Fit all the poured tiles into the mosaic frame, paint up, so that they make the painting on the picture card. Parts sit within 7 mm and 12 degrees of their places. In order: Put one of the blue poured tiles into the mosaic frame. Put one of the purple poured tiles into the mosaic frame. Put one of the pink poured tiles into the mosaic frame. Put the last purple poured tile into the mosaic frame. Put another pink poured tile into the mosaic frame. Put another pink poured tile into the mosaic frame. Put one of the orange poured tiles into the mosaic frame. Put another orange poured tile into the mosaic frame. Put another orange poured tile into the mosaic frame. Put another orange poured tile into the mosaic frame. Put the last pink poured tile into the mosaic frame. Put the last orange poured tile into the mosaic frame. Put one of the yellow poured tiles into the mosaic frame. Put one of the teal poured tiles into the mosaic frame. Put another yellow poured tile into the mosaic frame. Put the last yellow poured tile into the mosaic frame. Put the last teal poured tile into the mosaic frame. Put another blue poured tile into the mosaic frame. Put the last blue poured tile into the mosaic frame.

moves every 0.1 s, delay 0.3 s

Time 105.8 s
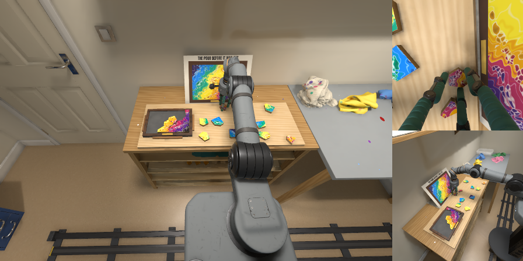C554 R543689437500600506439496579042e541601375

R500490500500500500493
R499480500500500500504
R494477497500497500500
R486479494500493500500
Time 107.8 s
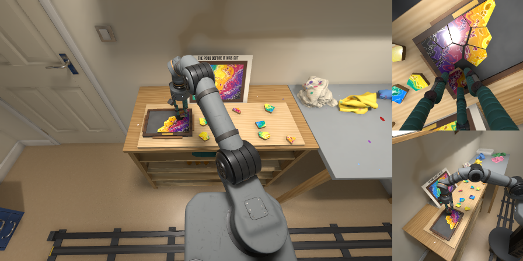C554 R476678412501600500404501471041e500582363

hold
R500500500
hold
R500502501501499503500
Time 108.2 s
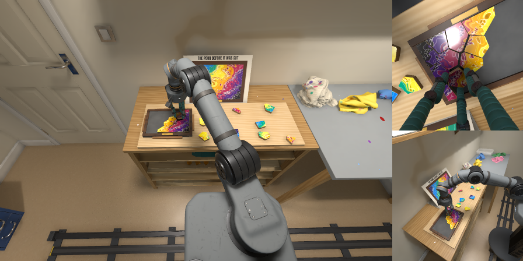C554 R474680411500600500406500467041e499583363

R499503502502498505500
R500504502502499504500
R500504501
R499504500
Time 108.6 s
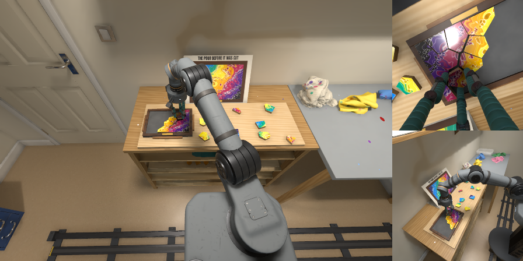C554 R474681412496600502406497466041e500582363

R499503499
R500502499
R501501498
R501501498
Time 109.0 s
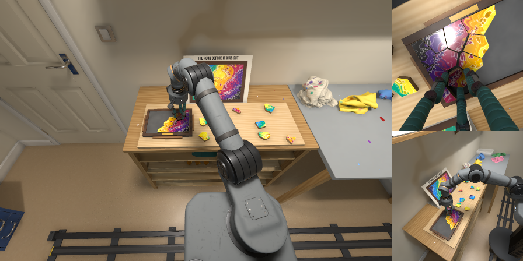C554 R474682412495600502406496466041e501582363

R500501499
hold
hold
R500500500500500500510
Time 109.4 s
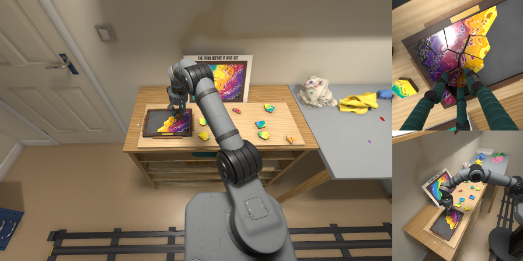C554 R474683411495600502406496466041e501581363

R500500500500500500507
hold
hold
hold
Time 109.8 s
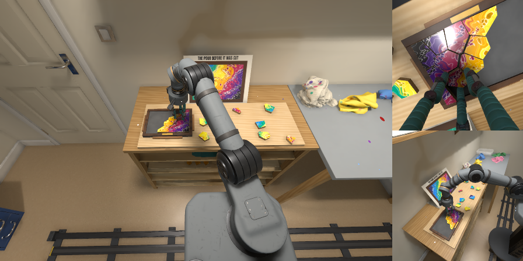C554 R474683411495600502406496466047e501581363

R500494500
R500487500
R505486501500502500500
R512491502499505500500
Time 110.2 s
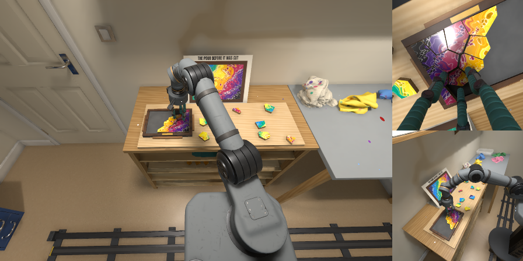C554 R474682411495600502406496466048e501581362

R524495505499511500500
R535496508499516500500
R546497510499521500500
R554499511498524499500
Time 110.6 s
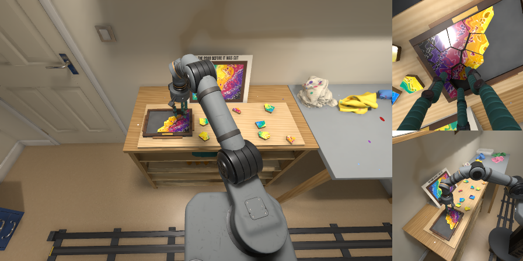C554 R480677412495600502404496474048e505577362

R558500512498526499500
R558500512499526499500
R558500512499526499500
R558500512499526499500
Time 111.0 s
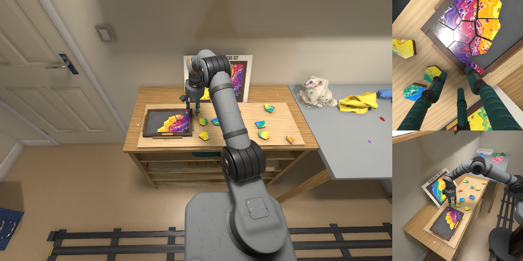C554 R502677417496600502401496510048e518575366

R558500513499526499500
R557500513499526499500
R558501512499526499500
R558501512500525498500
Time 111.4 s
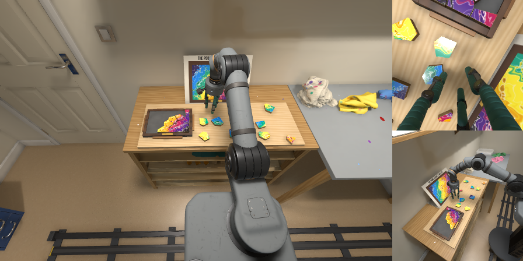C554 R528677423498600501412498548048e533577369

R553503512500523498500
R545506510500521499500
R534510508500515499500
R522513506500510499500
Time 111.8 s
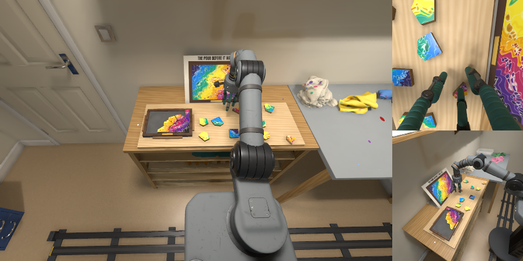C554 R556677429499600500441500580048e548586372

R510511503
R504505501501501500500
hold
hold
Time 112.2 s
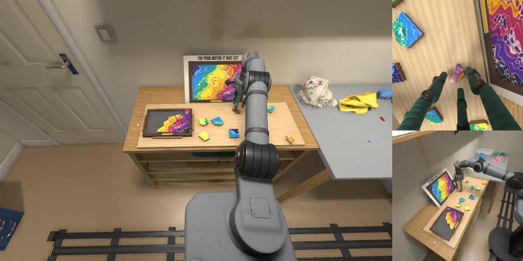C554 R564682430500600499452500588048e555596374

hold
hold
R500504501
R500509501
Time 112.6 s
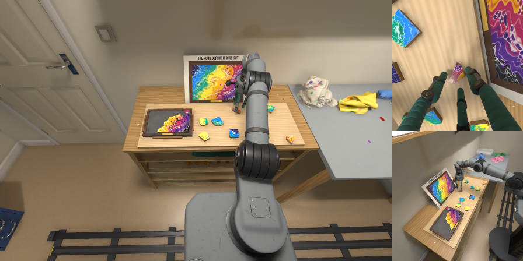C554 R565682431500600500452500588048e555595374

R500512501
R500513501
R500510500
R500507500
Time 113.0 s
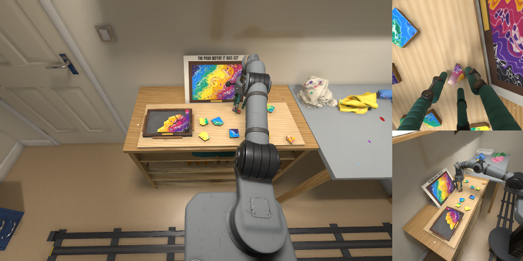C554 R565685431500600500452500588048e555598374

hold
R500501501
hold
hold
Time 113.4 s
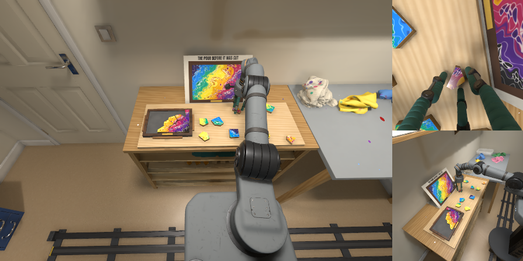C554 R565689431500600500452500588048e555600374

R500500500500500500479
hold
hold
hold
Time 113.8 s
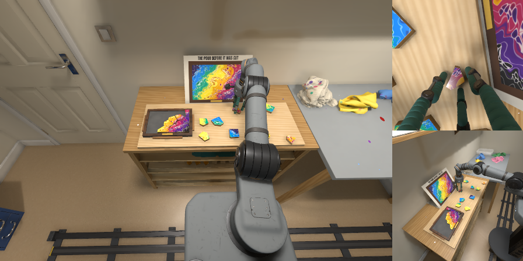C554 R565689431500600500452500588048e555601375

hold
hold
R500499500
R500490500500500500493
